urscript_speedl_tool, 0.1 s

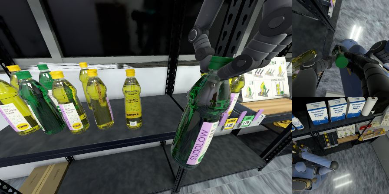R 128 31 176, 0 100 -3, 39 -3 -92, 20, tips 0 -22 176, 15 20 177, -15 22 178. Base. Head 14 29. Camera 350, 0 48 88, 100 0 0

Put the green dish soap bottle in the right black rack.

speedl(in_tool([0.000, 0.000, 0.000, 0.00, 0.00, 0.00]), a=5)
rq_move(246)
set_thumb([0.000, 0.000, 0.000])
set_index([0.000, 0.000, 0.000])
set_middle([0.000, 0.000, 0.000])
set_base([0.098, -0.199, -0.07])
set_head([0.00, 0.00])
